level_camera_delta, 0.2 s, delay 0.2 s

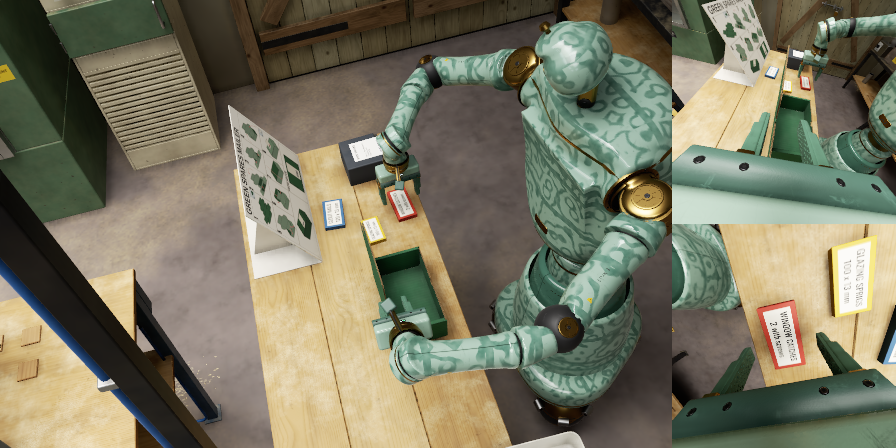R -35 1465 1254, 1 100 -1, -96 1 -27, 86. L -63 1261 773, -18 46 87, 98 0 20, 39. Base. Camera 2316, -12 78 62, 99 15 0

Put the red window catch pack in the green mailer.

R502536499500501500500 L500500500500500500500 B500500500
